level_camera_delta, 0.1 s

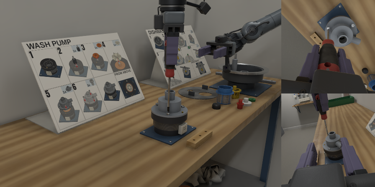R 235 157 941, -64 6 -77, -77 0 64, 46. L 81 137 728, 0 100 -1, -2 1 100, 33. Base. Camera 374, 0 31 95, 100 0 0

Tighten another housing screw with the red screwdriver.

R500500500500500500500 L499500500500444500467 B500500500
